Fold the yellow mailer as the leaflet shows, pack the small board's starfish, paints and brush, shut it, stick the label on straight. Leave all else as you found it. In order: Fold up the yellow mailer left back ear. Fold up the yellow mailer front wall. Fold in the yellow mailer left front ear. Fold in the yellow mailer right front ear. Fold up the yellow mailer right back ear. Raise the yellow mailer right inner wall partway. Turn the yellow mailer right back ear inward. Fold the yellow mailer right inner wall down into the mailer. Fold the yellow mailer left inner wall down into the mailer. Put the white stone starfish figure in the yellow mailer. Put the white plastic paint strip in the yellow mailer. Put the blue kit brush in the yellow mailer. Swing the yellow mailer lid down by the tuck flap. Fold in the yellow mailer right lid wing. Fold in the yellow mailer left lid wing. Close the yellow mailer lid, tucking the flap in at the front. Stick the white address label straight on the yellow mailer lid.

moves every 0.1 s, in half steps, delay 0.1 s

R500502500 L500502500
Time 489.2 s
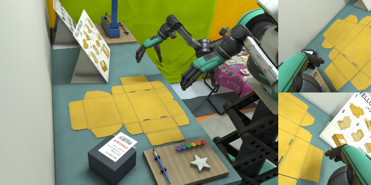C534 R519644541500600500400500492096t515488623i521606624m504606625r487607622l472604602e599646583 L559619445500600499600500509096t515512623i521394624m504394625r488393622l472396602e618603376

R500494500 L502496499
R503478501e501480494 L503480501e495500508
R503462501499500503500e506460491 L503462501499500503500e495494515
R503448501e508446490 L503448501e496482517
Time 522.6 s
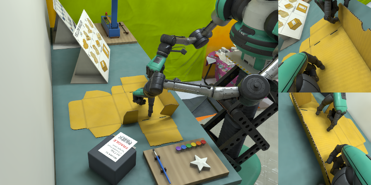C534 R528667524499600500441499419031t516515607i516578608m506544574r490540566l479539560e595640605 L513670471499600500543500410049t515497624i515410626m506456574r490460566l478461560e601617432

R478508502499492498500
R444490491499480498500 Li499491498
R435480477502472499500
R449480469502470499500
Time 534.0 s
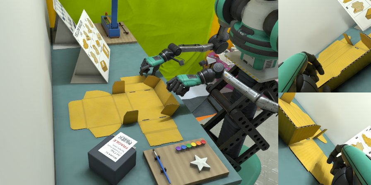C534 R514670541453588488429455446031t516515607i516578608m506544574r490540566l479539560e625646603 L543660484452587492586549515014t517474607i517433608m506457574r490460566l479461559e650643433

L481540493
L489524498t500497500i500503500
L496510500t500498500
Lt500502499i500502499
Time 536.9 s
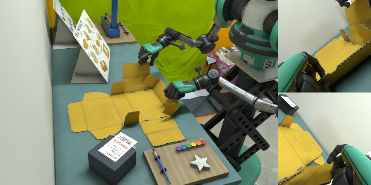C534 R512645523458589482438457434031t514515608i516578608m506544574r490540566l479539560e604645600 L540666483452587492586549516000t518463606i520449605m506455563r490457556l478458551e649644434

R507480481499496498500t502502499
R491470534498504501500
R489456560498506501500
R489450553502504499500t501503500i500498500 Lt501490494i501508495
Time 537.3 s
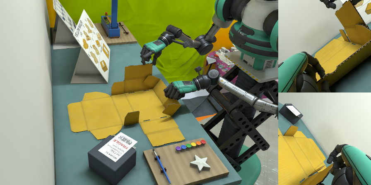C534 R513639518459589480440458432030t516516607i516578608m506544574r490540566l479539560e601645597 L540666482452587492586549516000t518463606i520449605m506455563r490457556l478458551e649644434

R474462522509492499500t501505500i501495500 L501506497t500496498i500503498
R457478492519480500500 L499504498t500501500i499500500
R448488479523474499500t501504500i501495500 L499502498t500502500i500499500
R449492480522474500500i500495500 L500500500t500502500i500498500
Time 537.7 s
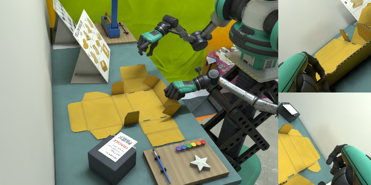C534 R508631524460590484444462426024t517520607i517574608m506544574r490540566l479539560e591640601 L540666482452587492586549516000t518464606i519448605m506455563r490457556l478458551e649644434

R468496487514484500500t500502500 L502500499t500503500i500497500
Ri500498500 Lt500506500i499492501m500500502r500501501l500501501
Rt500502500 Lt499510500i498486502m500501506r500501502l500500503
Rt500501499i501497499r500500499 Lt498514501i497482502m500502507r500502506l500501504
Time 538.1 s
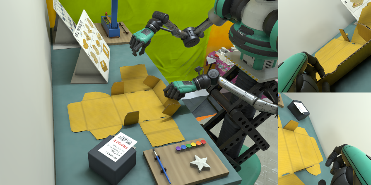C534 R501630521463592489453471416019t517523607i517570608m506544574r490540566l479539560e580635598 L540666482452587492586549516003t518468606i519444605m506455563r490457556l478458551e649643434

Rt500501500i500499500r500500499 Lt498513503i497482501m500501505r500501504l501503504
Ri500501500r499500500 Lt497509501m500500504r500501507l501502505
Ri499501500r500500501 Lt498504500m500500505l500500503
Ri500501500 Lt500502499m500500506l500499503
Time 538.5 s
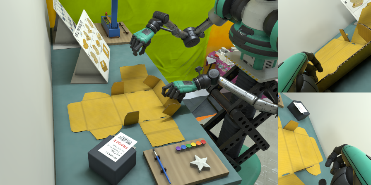C534 R502630521462592489453471417017t517524607i517569608m506544574r490540566l479539560e581635598 L540666482452587492586549515028t516483608i516423607m506456570r490459562l478461556e649643434

L500502500m500500503r500500502l501500502
Ll501500501
Ll501501501
hold
R490506495504494500500 L506492501
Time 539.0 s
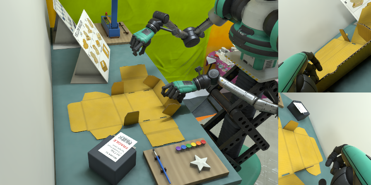C534 R502629521462592489453471417017t517525607i517570608m506544574r490540567l479539560e581635598 L540666482452587492586549515031t516485607i516422607m506456574r490459566l479460559e649643434

R474510486514482500500 L516474502
R463518479522474500500 L522462505e501494487
R460528476523474499500 L524458504
R463536476522474500500 L513462501496508498500t499505507i499494508
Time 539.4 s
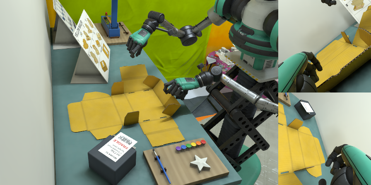C534 R497631519463593494462479410017t517525607i517570608m506544574r490540567l479539560e575631596 L543661483452587492586549515031t516485607i516422607m506456574r490460566l479461560e650643433

R466540477522472500500 L493472497490520495500t499509514i499489517
R465542475523472499500 L480480494484530494500t499514516i499486516
R464542473523474499500 L474482493481534493500t499517510i501487509
R464542473522474500500 L473482491481534493500t501512504i501493503
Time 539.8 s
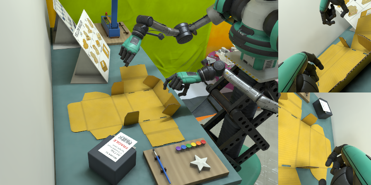C534 R489639514465594502481495402017t517525607i517570608m506544574r490540567l479539560e566626589 L543654483454588491588547501046t515494620i514409623m506456574r490460566l479461560e647639427

R466542477523472502500 L473480491483534492500i500494500
R466542477523472502500 L476482492483532492500t501503500
R466540477522474500500 L476482492484532494500
R470536479520476501500 L474484493484534494500t499501500
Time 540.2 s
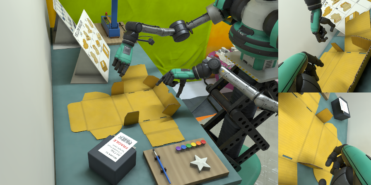C534 R482648509464592511501512401017t517525607i517570608m506544574r490540567l479539560e559619578 L537650481457590490588540474063t516506625i515400625m506456574r490460566l479461560e639632419

R477528484517482501500 L471486492483534492500
R486518490510490501500 L471488492483534492500
R493508497 L472490494484534494500
R498504501501498502500 L472492494484532494500
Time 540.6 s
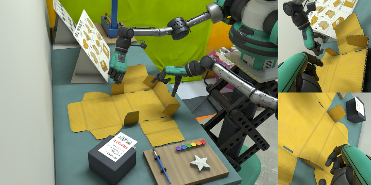C534 R477654505462591517514524404017t517525607i517570608m506544574r490540567l479539560e556612568 L531647479459591489580530448064t515507624i515399625m506456574r490460566l479461560e631623414

R500502500 L471496492483532492500
R500502500500500500500 L469500492483532492500
L467502493483534492500
L468504495484534494500
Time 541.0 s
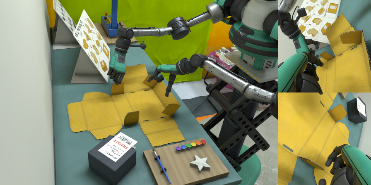C534 R476654506461591517515525404017t517525607i517570608m506544574r490540567l479539560e555612567 L525645478461591487567518428064t515507624i515399625m506456574r490460566l479461560e623615412

L471506495482534495500
L473510496481532493500
L476512496483532492500
L478528495486528493500
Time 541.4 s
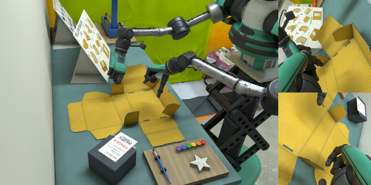C534 R476654506462591517515525404017t517525607i517570608m506544574r490540567l479539560e555612567 L519646476462591484548504412064t515507625i515399625m506456574r490460566l479461560e614610414

L477554494488520496500
L481580496494512499500
L492598498
L500594500
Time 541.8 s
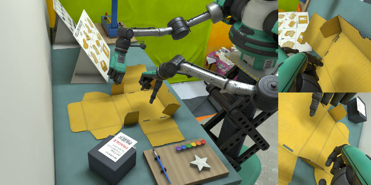C534 R476654506462591517515525404017t517525607i517570608m506544574r490540567l479539560e555612567 L514656475463591483533495406064t515507625i515399625m506456574r490460566l479461560e609611419

L502566499
L500542500
L502534499
L502534499i502501501e499502503
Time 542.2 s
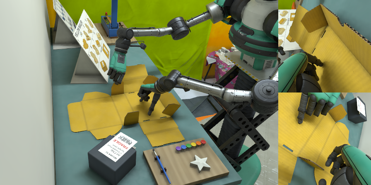C534 R476654506462591517515525404017t517525607i517570608m506544574r490540567l479539560e555612567 L513670475463591483533496406064t515507625i513399625m506456574r490460566l479461560e610617421

hold
L499530498i505501501
hold
Lt502493502i504506502m500500499r500500499l500500499
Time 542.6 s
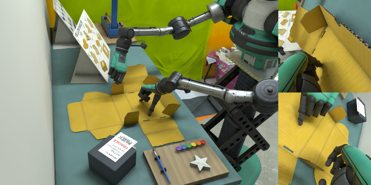C534 R477654506461591517515525404017t517525607i517570608m506544574r490540567l479539560e556612567 L514671476461591485533498406065t513508624i511400625m506456574r490460566l479461560e611617421

Lt502486503i504513503m500500497r500500497l500500497
Lt502485503l501500497
R493506500 Li504513503m500500497r500500497
R490506499 Lm500500497r500500497l501499497
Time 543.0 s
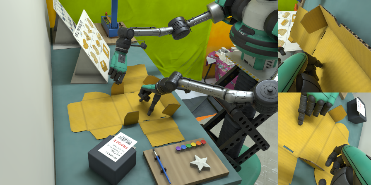C534 R477654506461591517515525404017t517525607i517570608m506544574r490540567l479539560e556612567 L514671476461591485533499405062t512505625i511401625m506456572r490460564l479461557e611617421

Lt504490502i504511503m500500497
Lt504492501i504510502m500500497r500500497
Lt504491501m500500497r500500497l500500498
R497508499t500502500i500498500 Lt504486502i504514503m500500497l500500498
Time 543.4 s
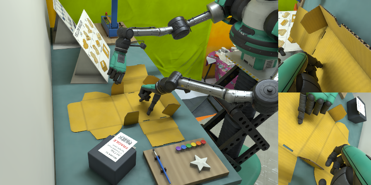C534 R476654506461591517515524404017t517525607i517570608m506544574r490540567l479539560e555611567 L514671476461591485533498405059t511504625i511402626m506456568r490460561l479460555e610617421

R496524493500498500500t501505500i501495500 Lt504485502i504514502m500500497r500499497l500500498
R494544487499496503500 Lt504488502i504511502m500500497l500499498
R494556483498496504500i500495500 Lt504491502i503509502
R493558485499496506500i500496500 Lt504493501i503507501m500499498r500499499
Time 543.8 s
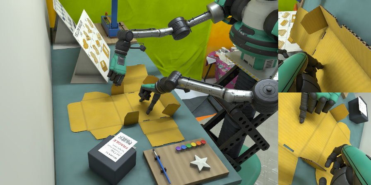C534 R476658505460590516516524404011t517528607i518566608m506544574r490540567l479539560e556612566 L513670477461591485532498405054t511500625i512406626m506456565r490459558l479460552e610617422

R493540490t500501499 L502532489494498494500t504494501i503506501l500499499
Rt500502500 Lt505493502i504508502r500499499
Rt500500499i500498499r500500499 Li504507502r499499499
R497506499t500504498i501494498m500500498r500500498l500500498
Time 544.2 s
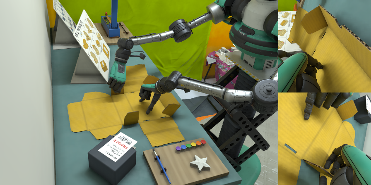C534 R475665503458589515517524404008t518530606i518562608m506544574r490540567l479539560e557613563 L513671477461591485532498405054t510500626i511405626m506455563r490458557l478459551e610617421

Rt500503500i501496500m500500501r500500499l501500500 Lt505490501i504512502
Rt500504501i501496501m500500501 Lt505484501i504520502
Rt500503501i500496501r500500501l500500501 Lt505483501r500499500
Rt500503500i500495500 Lt505486501i504519503
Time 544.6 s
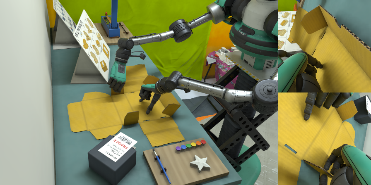C534 R476665503458589515517524404002t518534606i519558608m506543574r490540565l479539559e557614563 L514670476461591484532498405053t510498626i511403626m506455563r490458556l478458551e610617421

Rt500503500i500495500 Lt505493500i504514502
Rt500503500i500498500 Lt505500500i504508502
Rt500504497i501495497m500500499r500500499l501500499 Lt506503500i504505501
Rt501510493i502490493m500500497r500500497l501500497 Lt506506500i504503501
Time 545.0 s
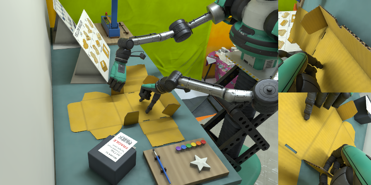C534 R476665503458589515517524404000t518536607i519554609m506543574r490540566l478539560e557614564 L513670477460590484532498405049t509494626i511404626m506455563r490457556l478458551e610617421

Rt502515489i504485488 Lt506507500i504501501m500500501r500501501l501500501
Ri503485489m500500497r500500497 Lt506509500i504500501m500501503r500501502l501501502
R509498506t502515491i502484489m500500497r500500497l501500498 L501532490i504500500m500501504r500501503l501501503
R525486513501500497500i503484490m500500497l501500498 Lm500501505r500501504l500501504
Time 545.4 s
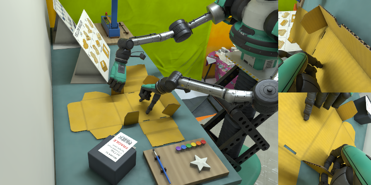C534 R476665502458590515517524404000t518538605i519554607m506543571r490540563l479539557e557614563 L514671476460591484532498405053t509497626i511402626m506455564r490458557l479459552e610617421

R537486517m500500497r500500497l500500498 Lt505497500i504507502
R545492518502500496500m500500497r500500497l500500498 Lt505489501i504514503m500500501r500500501l500500501
R550498518502500496500 Lt505481502i503521503m500499498r500499498l500500498
R551508520t502516489m500500497r500501497l500501498 Lt505484502i503518503m500500497l501499498
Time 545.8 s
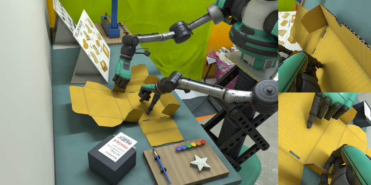C534 R482661505458590515518524405000t518537606i519553607m506544568r491540560l479539554e559619571 L513671476461591485532498405057t510501625i512402626m506456568r490459561l478460555e610617421

R548520519501500494500 Lt505489501i503513502m500500497r500499497l501499498
R545530518i503486491m500500497l500501498 Lt505495500i503507501m500500497l500499498
R540540517504502495500 Lt505497500i503506501r500499497
R532548517i503486492m500501498r499501499l500501499 Lt505500501i503503501m500499498
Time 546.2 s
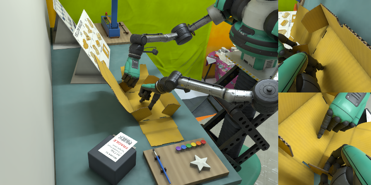C534 R493662508459590514519523405000t518537606i519552606m506544565r491541557l479540552e564624580 L513670477460591485532498405047t510494626i511409627m506456565r490457558l479459552e610617421

R519542511 L501520490t505503500i503500500l500500499
Rt502517489i502487494r499502499 L501504490t506504500i504499500
L502492492t505507500i503498500m500500502r500501501l501501501
L501480494t502510499i503493499m500500506r500502505l501501504
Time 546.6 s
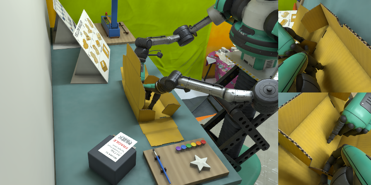C534 R498667509460590515518524405000t518536606i520551605m506545562r490542556l478541551e567627583 L514670476462591484533497406050t513496626i512408627m506455563r490457556l478458551e610616421

Ri502489495 L499454498t501511498i501487497m500503509r500501506l500501505
L496428500t500505499i500491498m500501509r500502509l500502507
L498434497511494495500t500496499i500502499r500501506
L505458492524486489500t500489500i500511500
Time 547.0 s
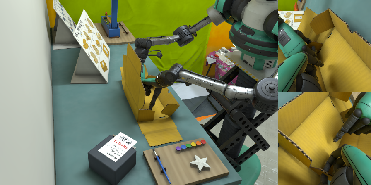C534 R497667509460591515518524405000t518536606i520551605m506545562r490542556l478541551e567627583 L514660475463591482533495406064t515507625i515399625m506457572r490459562l478460556e610613419

L507474488530482488500t500490499i500510499l501500501
L506478487532480487500t500496501i500505501
L504480488533480486500t500501500i500501500
Rt502518488i502489496r500501500 L505480490532480487500t498499499i500501499
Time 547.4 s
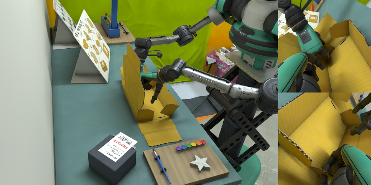C534 R497667509461591515518524405000t518536606i520551605m506545562r490542556l478541551e567627583 L516652474471596497544511411048t515496625i515410625m506456574r490460566l479461559e613612416

L505488492521486491500t497498498
L501498497t498498499
hold
hold
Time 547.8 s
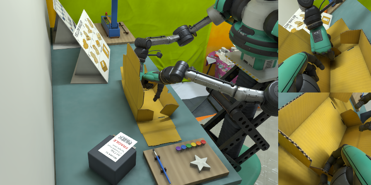C534 R497667509461591515518524405000t518536606i520551605m506545562r490543556l478541551e567627583 L517649473477597509554521418046t513495624i515411624m506456574r490459566l479461559e615613415

L501496494514492496500
L506488487527484490500
L508486483532480487500
L508488483533480488500e525502486
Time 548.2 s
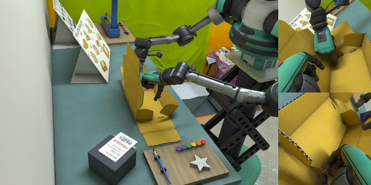C534 R497667509461591515518524405000t518536606i520551605m506545562r490543556l478541551e567627583 L518648472479596517559526424047t513495624i515411624m506456574r490459566l479461559e617614414

L507492481535480487500e527502487
L509492480535482487500
L509496477532482487500
Rt502518487i502490496 L509498477532480487500
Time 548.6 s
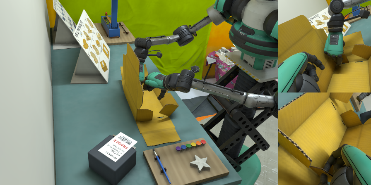C534 R497667509461591515518524405000t518536606i520551605m506545562r490543556l478541551e567627583 L520644469484591538571537441047t513495624i515411624m506456574r490459566l479461559e623615411

L510500475533480488500
L509502473533480488500
L510504472532480487500
L510504472532480487500
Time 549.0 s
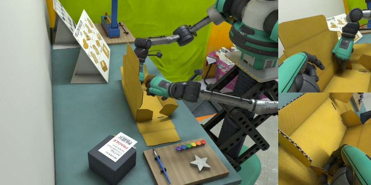C534 R497667509461591515518524405000t518536606i520551605m506545562r490543556l478541551e567627583 L522643464485581556582542461047t513495624i515411624m506456574r490459566l479461559e630617410

L510506472533480488500
L510506472533480488500
L513508475532482487500
Ri502491497 L512508478532482487500
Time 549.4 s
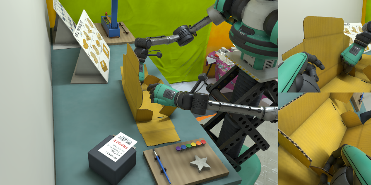C534 R497667509461591515518524405000t518536606i520551605m506545562r490543556l478541551e567627583 L525643459482567572590541484047t513495624i515411624m506456574r490459566l479461559e637620410

L513510480533480488500
L515512483533480488500
L516516487532480487500
L518518491532480487500
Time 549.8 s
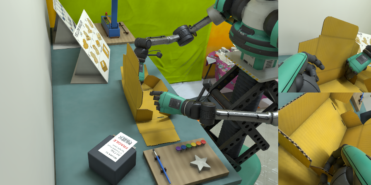C534 R497667509461591515518524405000t518536606i519551605m506545562r490543556l478541551e567627583 L528643455476551583594534506047t513495624i515411624m506456574r490459566l479461559e645623410

L521522496533480488500e539510506
L521522499533480488500e539512508
L522522500533480488500
L521522503531482489500
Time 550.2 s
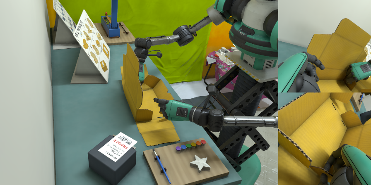C534 R497667509461591515518524405000t518536606i520551605m506545562r490543556l478541551e567627583 L532646454468533589594521527047t513495624i515411624m506456574r490459566l479461559e653625412

L518520502525486491500
Rt502519486i501491498 L511516502519490493500e525518520
L504510500511494495500e514512515
L500506500
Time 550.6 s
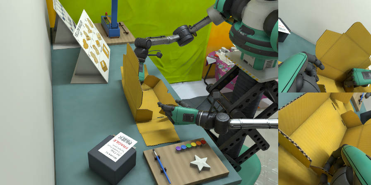C534 R497667509461591515518524405000t518536606i520551605m506545562r490543556l478541551e567627583 L536649454460519590591508540047t513495624i515411624m506456574r490459566l479461559e660630416

hold
Ri500489495
Rt502521484i500487493 L497506502
Rt503523481i502484490 L489520516500506500500
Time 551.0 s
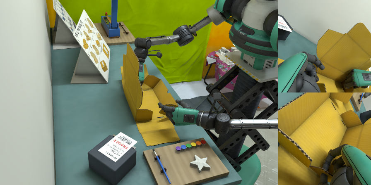C534 R497667510461591515518524405000t518536606i521552607m506545562r490543556l478541551e567627583 L536649454459517590591507541047t513495624i515411624m506456574r490459566l479461559e660630417

Rt504524481 L479532530500512500500
L475530523
L477522508
R499514503 L476514499
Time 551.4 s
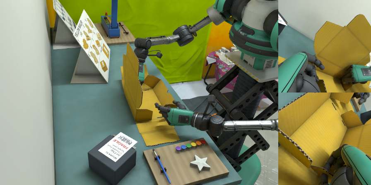C534 R497667509461591515518524405000t518537605i519552607m506546562r490543556l478541551e567627583 L533653459464517592593507536047t513495624i515411624m506456574r490459566l479461559e655634420

L473508498
L469508496t499500500
L470510498t499500499
L471512500
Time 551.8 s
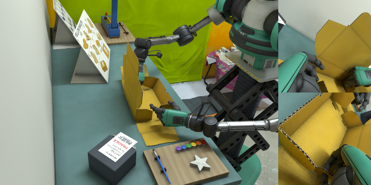C534 R497667509461591515518524405000t518537605i519552607m506546562r490543556l478541551e567627583 L528654458464517592593507535047t517496624i515411624m506456574r490459566l479461559e650635421

L471514500
L472516501499502498500
L476518504501508494500t495500500
L482520509502516492500
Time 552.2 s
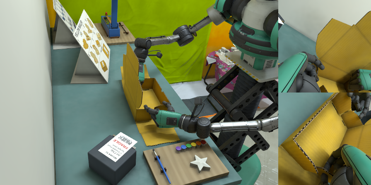C534 R497667509461591515518524405000t518537605i519552607m506546562r490543556l478541551e567627583 L522656458465517592594506535047t519496623i515411624m506456574r490459566l479461559e644636423

L487520513501524490500t494501500
R497508502 L493518512500518493500
R496504500t503519487i503487493 Lt493500499
Rt501507496i501495498m500500501
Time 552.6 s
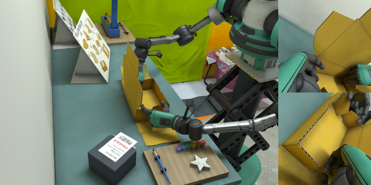C534 R497667509461591515518524405000t518537606i519552607m506546562r490543556l478541551e566627583 L520657460478517596597500522049t520497623i516411624m506456574r490459566l479461559e636634423

Rt500499500i500500499m500501500 L500514500i498499499
Rt500499500i500501500m500500499 Lt494499500
R496506500500500500500t500498500i500502500m500499500
Rt500498499i499503500m500499500
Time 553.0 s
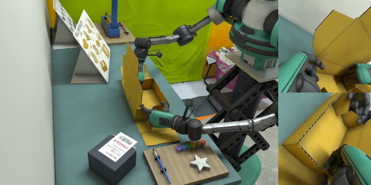C534 R497667510461591516518524405000t518535606i519552607m506547562r490543556l478541551e566627583 L520657461478518596598500522048t520497622i516411624m506456574r490459566l479461559e635634423

Rt500495500i499508500m500499503r500499502l500499501 Lt494498501i497499500
R499504498t500491500i499511500m500499504r500498503 Lt495498501i497499500
Rt500492500m500498507r500497505l501498505
Rt499498500m500498508r500499506l501499504 Lt494497500
